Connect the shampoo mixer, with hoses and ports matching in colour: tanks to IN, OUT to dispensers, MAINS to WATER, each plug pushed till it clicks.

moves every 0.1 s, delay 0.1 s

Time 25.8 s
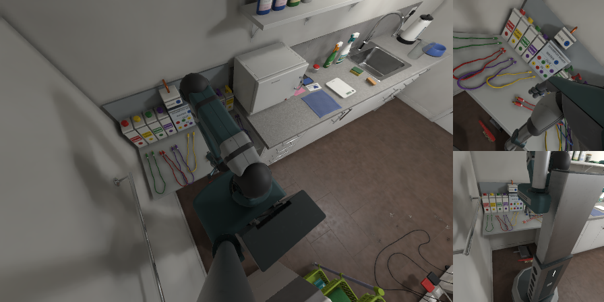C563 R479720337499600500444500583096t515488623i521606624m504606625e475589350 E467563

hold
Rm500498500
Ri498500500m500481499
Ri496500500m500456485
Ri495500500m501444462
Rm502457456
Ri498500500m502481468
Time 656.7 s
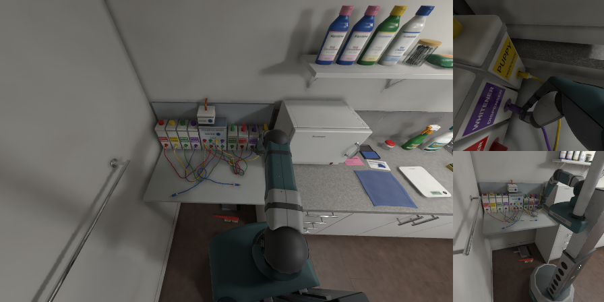C549 R551723442450560562575566498000t513537624i516554626m506544568e548606352 E490549

R498497511
R498497513t503506499
R498497515t503505499i501493498
R497496517t503504499i501494498
R497496518t503503499i501495498m500500501
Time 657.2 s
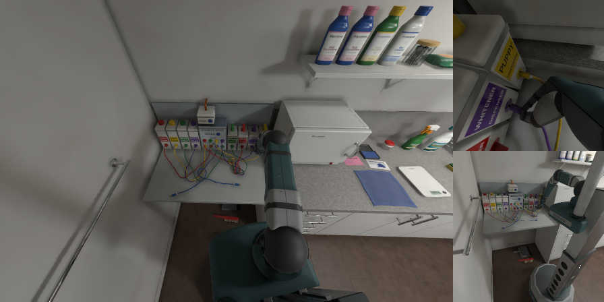C549 R551722444449561561576565498000t513538624i516556626m506544566e548607353 E490549

R497496520t503502500i501495499m500500502
Rt502501500m500500503
R497495519t502505499i502490497
R496497519m500500499
R496498519t502503499i502491497
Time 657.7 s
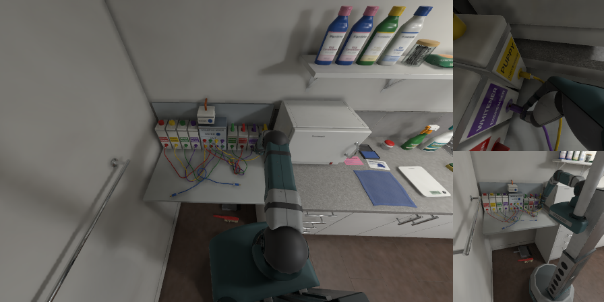C549 R551722444449561561575566497000t514539624i516558626m506544569e548607353 E490549

R497498519t502501500i501492498m500500499
Rm500500501
R497497518t502502500i502491498
R497496517
R498498509t502499500i501495499m500500501
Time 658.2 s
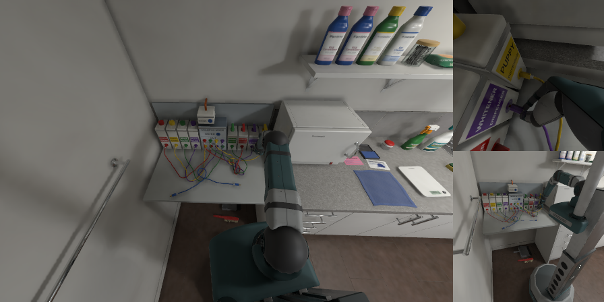C549 R551723444449561561575566497000t513539624i516558627m507544568e548608353 E490549

R500500500503500500500t502494500i500502499m500499503
R500502499t501490501i499507499m500499504
R499501499t500491500i499509499m500499504
R499500498501500500500t500494500i499509499m500500502
R500499496i500504500m500501502
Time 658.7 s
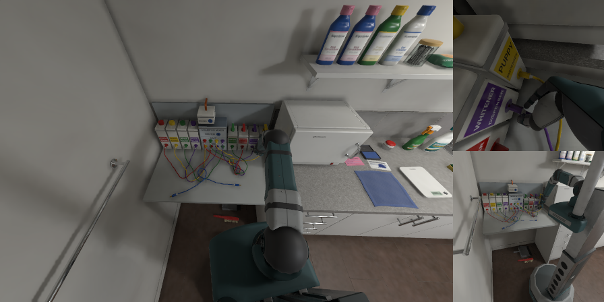C549 R551723442450560562576565498008t515530624i515564625m507543573e548606351 E490549

Ri500501500
hold
Ri500499500
Ri500499500
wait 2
R499500500
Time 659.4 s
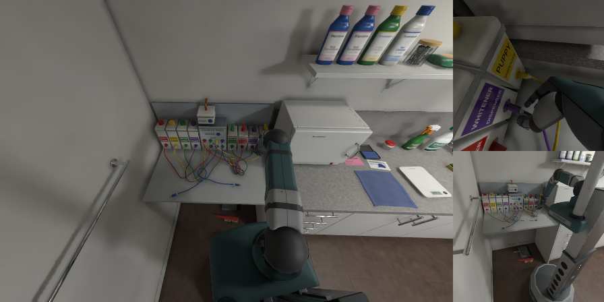C549 R551723441450560563576565499011t515528624i515566625m507544574e548605351 E490549

Rt500504500i500495500
hold
R499500499t500504500i500495500
Rt500504500i501495500
R500499500t500504500i501495500
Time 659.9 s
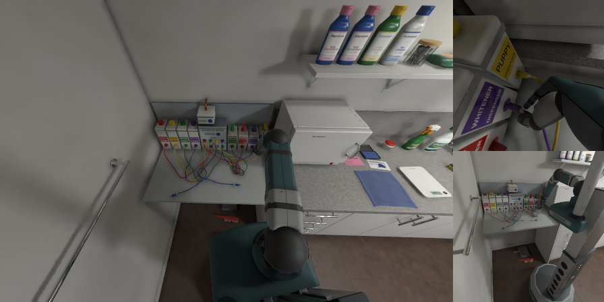C549 R551723441450560563576565499005t515532624i515561625m507544574e548605351 E490549

Rt500504500
Rt500504500i500497500
Rt500503499i500495498
Rt501513495i502485494m500500498
Rt502517493i504480492m500500497
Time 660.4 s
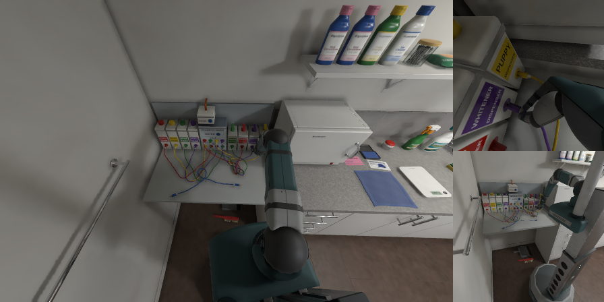C549 R551722441450560563576565499000t515537624i516556625m507544574e548605351 E490549

Rt502521491i504477490m500500497
R500500502t503527488i505472486m500500497
R500499505t502526488i504473486m500500497
R500499506t502524490i504476488m500500497
R499499508t502521492i504478490m500500497
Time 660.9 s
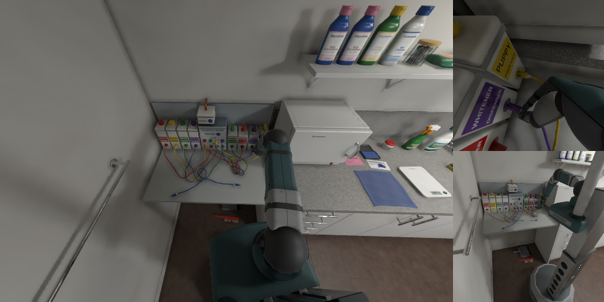C549 R551723442450560562576565498000t515538624i516555625m507544569e548605352 E490549

R499499509t502519493i504480491m500500497
R499498511t502517494i504481493m500500497
R499497512501499500500t501515495i503483494m500500497
R499497514t502513495i503485494m500500497
R498497514t503511497i502487495
